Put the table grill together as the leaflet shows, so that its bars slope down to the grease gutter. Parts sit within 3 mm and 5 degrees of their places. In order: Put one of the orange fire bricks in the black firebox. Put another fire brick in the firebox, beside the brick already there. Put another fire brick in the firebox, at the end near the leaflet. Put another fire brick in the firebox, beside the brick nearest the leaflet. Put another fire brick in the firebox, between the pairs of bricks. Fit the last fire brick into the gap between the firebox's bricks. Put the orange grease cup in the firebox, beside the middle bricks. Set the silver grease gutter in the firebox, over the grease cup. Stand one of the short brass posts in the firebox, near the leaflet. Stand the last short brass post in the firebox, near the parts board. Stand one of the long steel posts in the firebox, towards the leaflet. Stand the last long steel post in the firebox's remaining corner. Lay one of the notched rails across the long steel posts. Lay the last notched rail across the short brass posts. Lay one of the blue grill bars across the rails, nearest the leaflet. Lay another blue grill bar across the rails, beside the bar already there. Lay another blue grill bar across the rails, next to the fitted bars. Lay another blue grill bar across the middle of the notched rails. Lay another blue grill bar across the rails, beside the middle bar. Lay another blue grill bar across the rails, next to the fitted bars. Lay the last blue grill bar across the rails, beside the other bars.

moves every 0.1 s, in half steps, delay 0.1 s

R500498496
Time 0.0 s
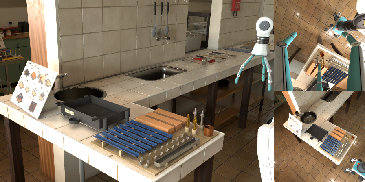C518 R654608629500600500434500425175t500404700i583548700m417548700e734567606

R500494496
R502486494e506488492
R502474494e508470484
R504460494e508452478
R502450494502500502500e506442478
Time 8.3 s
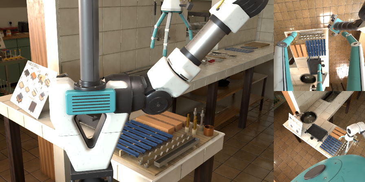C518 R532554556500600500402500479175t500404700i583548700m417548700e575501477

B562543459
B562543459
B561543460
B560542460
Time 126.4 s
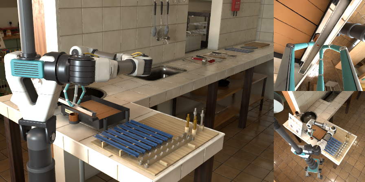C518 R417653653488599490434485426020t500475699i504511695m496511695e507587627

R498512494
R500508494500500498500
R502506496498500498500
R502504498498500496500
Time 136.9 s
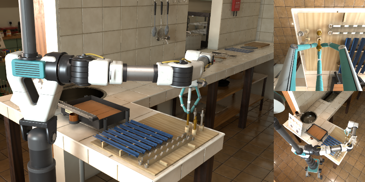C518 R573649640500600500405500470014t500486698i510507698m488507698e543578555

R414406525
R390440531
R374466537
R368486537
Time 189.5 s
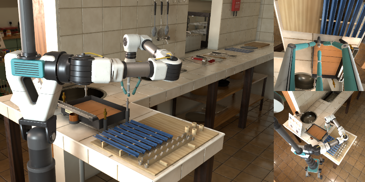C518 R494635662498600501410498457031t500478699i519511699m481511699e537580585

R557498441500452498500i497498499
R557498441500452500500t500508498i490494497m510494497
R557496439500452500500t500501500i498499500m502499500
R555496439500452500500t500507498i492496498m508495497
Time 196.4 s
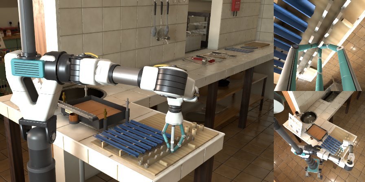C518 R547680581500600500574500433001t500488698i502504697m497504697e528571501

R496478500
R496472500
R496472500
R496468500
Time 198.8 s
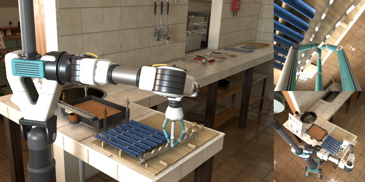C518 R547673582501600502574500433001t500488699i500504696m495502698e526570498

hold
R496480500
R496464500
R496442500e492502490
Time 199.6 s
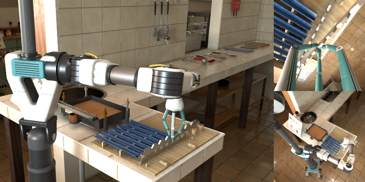C518 R547660582502600502575500434002t500488699i499503696m494502698e524569496

R480394528498490500500
R472400542498486500500e522504532
R465408556498484500500t501518493m515487491
R457422568500480500500t501518493m517488491
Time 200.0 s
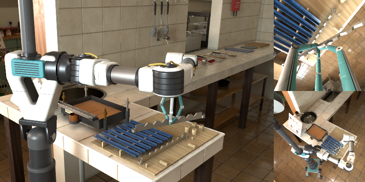C518 R543643587502600502579500439005t500488699i497504695m491500698e526568497

R451436578500476500500t501518493m519490491
R445452583500472502500
R443464589500470500500
R441478591500466500500m522493490
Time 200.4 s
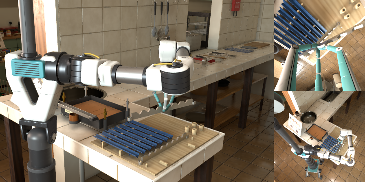C518 R536633601501600502587500451005t500488699i496504695m490500698e533570509

R441486591500464500500
R439492591498460500500m522492490
R439492589500458500500
R437494589500456500500
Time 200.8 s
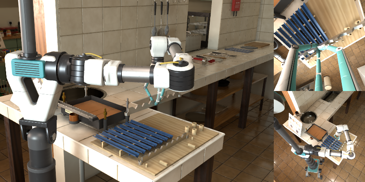C518 R526632617501600501596499472005t500488698i497504695m491501698e540572527

R437492587500454500500
R435492587500452500500
R433492587500452500500
R433492585500452500500e499506606
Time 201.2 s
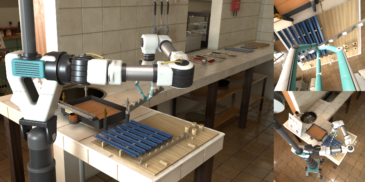C518 R516632633501600501600499500004t500488698i497504695m491501698e543575547

R431492585500452500500
R431492583500452500500
R429494583500454500500
R427494581500454500500
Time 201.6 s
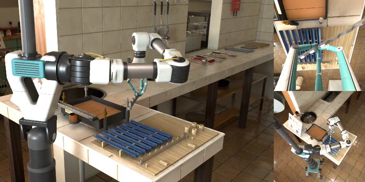C518 R505632648500600500596500529004t500488698i497504695m491501698e542577567

R425494579502456500500
R423492577502458502500
R423492577500460502500
R423494575500464500500
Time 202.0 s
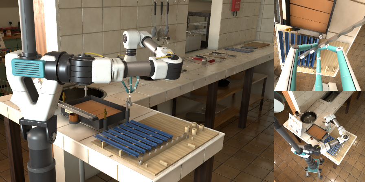C518 R494632661500600501587500550004t500488698i497504695m491501698e537578586

R421494575500466500500
R419494573500470500500
R417492571502472500500
R417492571502476500500
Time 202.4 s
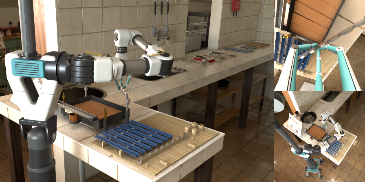C518 R479632676499600499573501569004t500488698i497504695m491501698e529579603

R419492573502480500500
R421492569500484500500
R425494565500486500500
R435500555502490500500
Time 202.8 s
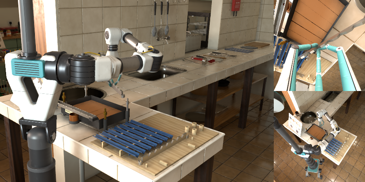C518 R466632689499600499564501577004t500488698i497504695m491501698e518578617

R450506544502492500500
R466516528502494500500
R480524514
R490528506
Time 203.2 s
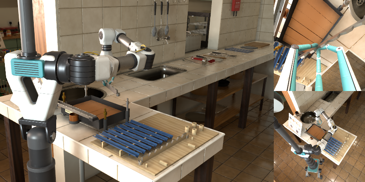C518 R458634697499600499560501580004t500488698i497504695m491501698e509578626

R494526500
R496516498
hold
hold
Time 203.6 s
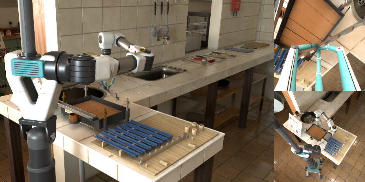C518 R457639698499600500560501580004t500488698i497504695m491501698e508581626

hold
hold
hold
hold
hold
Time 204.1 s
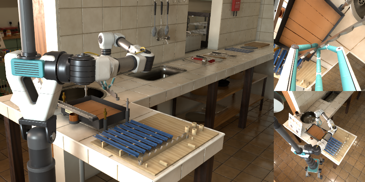C518 R457640698499600500560501580004t500488698i497504695m491501698e508581626

hold
R496492494
hold
hold
hold
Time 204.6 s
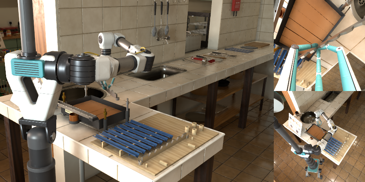C518 R457639697499600500560501580004t500488698i497504695m491501698e509581626

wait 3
R496490498498498500500
hold
R496490498498496502500
R498490498498494502500
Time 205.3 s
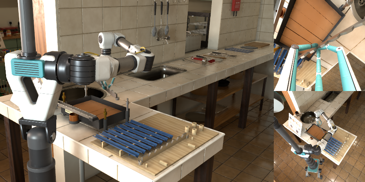C518 R457639697499600499559502581004t500488698i497504695m491501698e508581626

R498490498498492504500
R498490498498490504500
R496490500496488504500
R496490500496486504500
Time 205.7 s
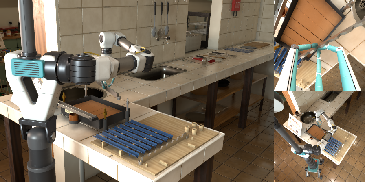C518 R457639697497600498556504583004t500488698i497504695m491501698e508581626

R496492500496484502500
R496492498498484502500
R496492498498482502500
R496492498498482502500
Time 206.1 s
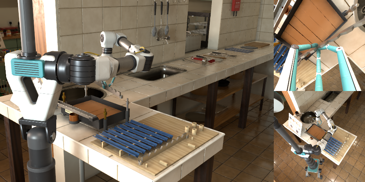C518 R457638697495600495548507588004t500488698i497504695m491501698e507581627

R496492498500480500500
R494494498500482500500
R494494498500482500500
R496494498500484500500
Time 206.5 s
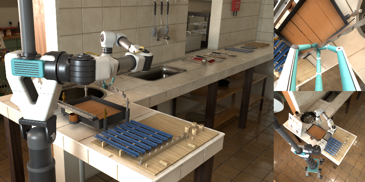C518 R456638698495600494539508592004t500488698i497504695m491501698e507581627

R496494498500486500500
R496496498500488500500
R496496496500490500500
R496496496500492500500
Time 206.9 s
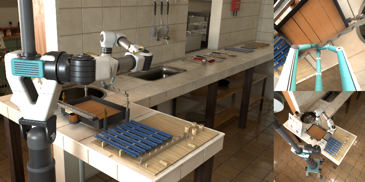C518 R456638698495600494529508595004t500488698i497504695m491501698e506581628

hold
R498496498
R498496498500498498500
hold
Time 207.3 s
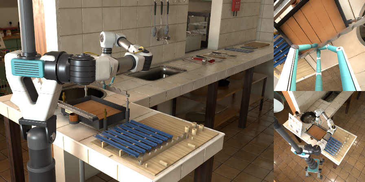C518 R456639697495600493526508596004t500488698i497504695m491501698e506581628

hold
hold
hold
R496494498
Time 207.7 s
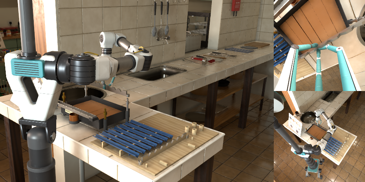C518 R456639698496600493525507596004t500488698i497504695m491501698e506581628

hold
hold
hold
R496494496
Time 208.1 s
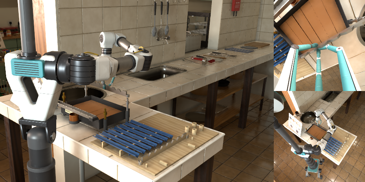C518 R456639698496600493525507596004t500488698i497504695m491501698e506581628

R496496496
R496498496
hold
R496498498
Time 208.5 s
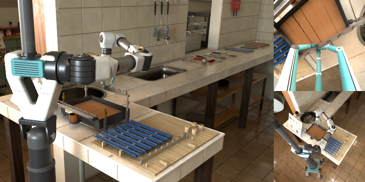C518 R456640697496600493525507596004t500488698i497504695m491501698e506581628

R496498498500502500500
R496498498
R496498496
R498500496
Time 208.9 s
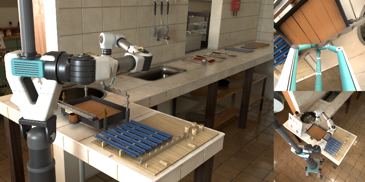C518 R456640697496600493526508596004t500488698i497504695m491501698e506581628

R498504496
R498506498
R496506498
hold
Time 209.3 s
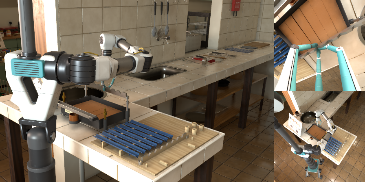C518 R456642697496600493526508596004t500488698i497504695m491501698e506582628

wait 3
R498494498
hold
R498494498502498500500
hold
